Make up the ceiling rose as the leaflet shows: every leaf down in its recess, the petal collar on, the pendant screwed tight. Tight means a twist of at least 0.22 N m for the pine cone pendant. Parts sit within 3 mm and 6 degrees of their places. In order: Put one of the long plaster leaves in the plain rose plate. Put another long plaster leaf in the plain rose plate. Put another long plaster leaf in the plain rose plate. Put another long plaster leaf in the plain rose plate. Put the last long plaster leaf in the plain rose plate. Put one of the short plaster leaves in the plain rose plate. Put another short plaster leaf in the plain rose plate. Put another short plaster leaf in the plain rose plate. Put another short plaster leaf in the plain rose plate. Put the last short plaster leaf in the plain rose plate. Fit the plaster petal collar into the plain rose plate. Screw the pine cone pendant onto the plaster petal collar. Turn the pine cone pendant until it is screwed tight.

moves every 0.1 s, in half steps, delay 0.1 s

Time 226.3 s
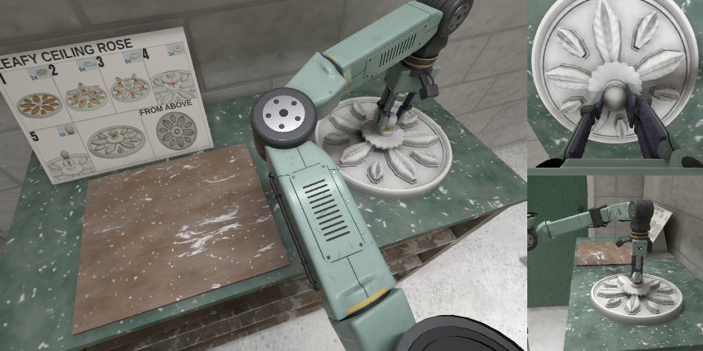C554 R578613376500600500400500506034e507571324

R497500499500610500500
R499498498500606500500
R500498500500564500500
R500498500500526500500
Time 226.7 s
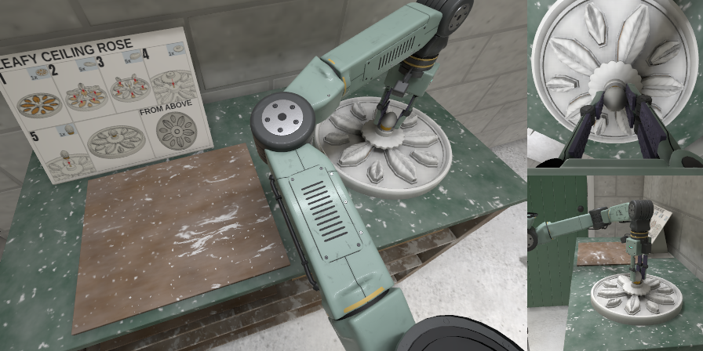C554 R578613376500600500424500565034e507573324

hold
hold
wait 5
R498496501500500500511
hold
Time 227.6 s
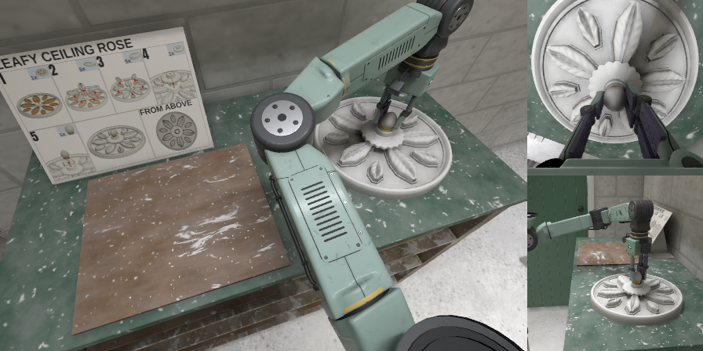C554 R578613376500600500427500569034e507573324

hold
hold
hold
hold
R501502497500486500500
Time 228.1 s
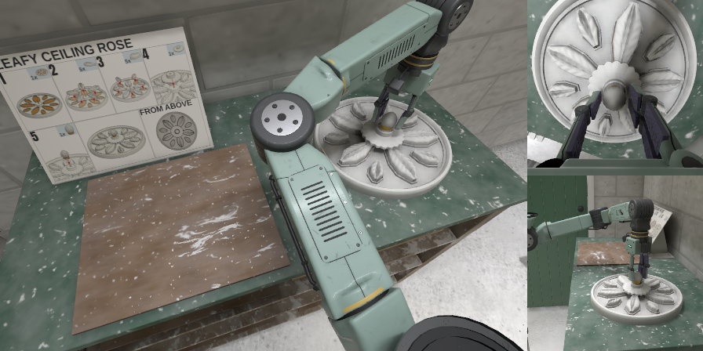C554 R578612376500600500427500569045e507573324

R502502499500460500500
R500500500500432500500
R500498500500408500500
R500498500500396500500
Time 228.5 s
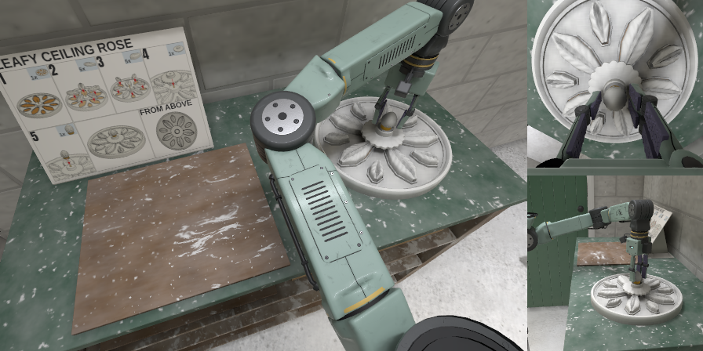C554 R578613376500600500408500539045e507571324

R500500500500392500500
R498502501500388500500
R498500501500390500500
R500498500502392499500
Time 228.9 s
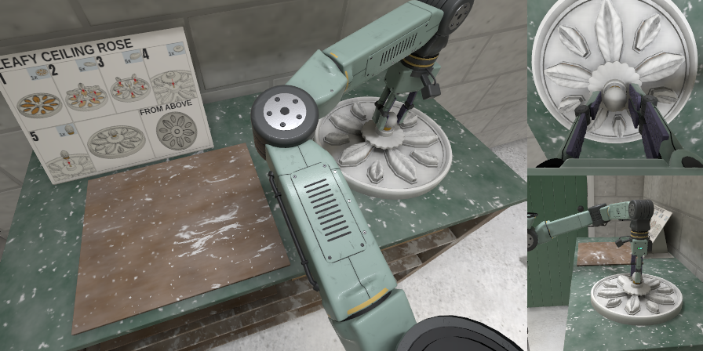C554 R578613376499600500407499463045e507568323

R500500500502390499500
R500500500500390500500
R500500500500388500500
R500500500500388500500
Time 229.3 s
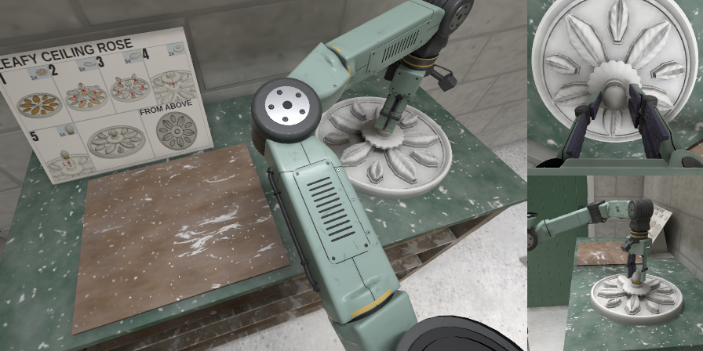C554 R578613376500600500451500413045e507565322

R500500500500388500500
R500498500500392500500
R500498500500390500500e499494496
R500500500502390499500
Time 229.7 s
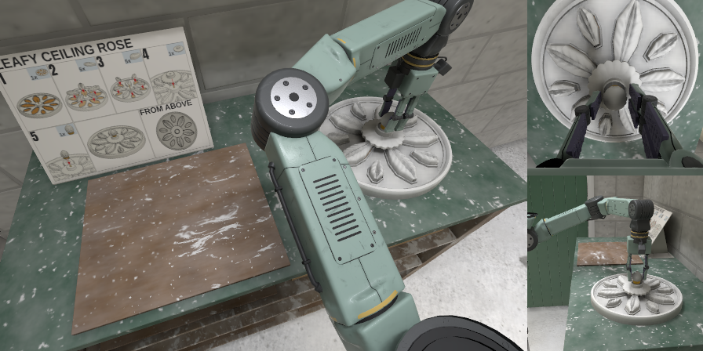C554 R578613376499600500528500404045e508560320

R500502500502392499500e496502499
R500500500500390500500e497510503
R500500500500392500500
R500500500500390500500e501494497
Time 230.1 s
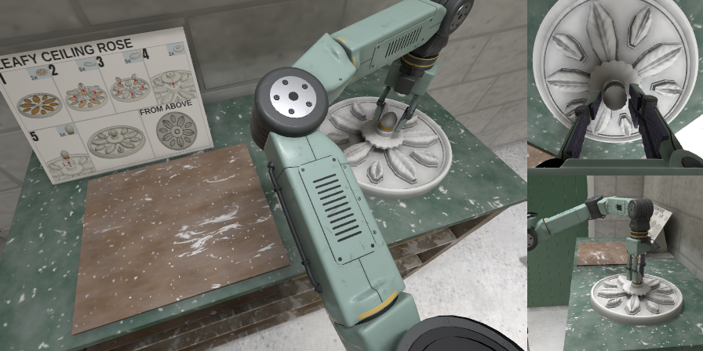C554 R578613376500600500588500453045e507561320

R500498500500392500500e497502499
R500500500500392500500
R500502500500388500500e500498500
R500500500500390500500e499506503
